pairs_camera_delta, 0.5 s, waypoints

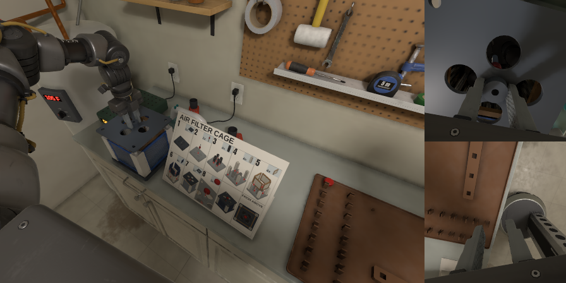R 477 257 295, 0 70 72, -9 71 -69, 30. L -308 -76 777, 0 69 72, 52 -62 59, 32. Base. Head 25 46. Camera 1589, 0 -70 -72

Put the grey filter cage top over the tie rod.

R: position x=+0 y=+0 z=+0 | L: position x=+0 y=+9 z=+9 grip=-14 | base forward=+0 left=+0 turn_left=+0.0 | head pan=-0.1 tilt=+0.1
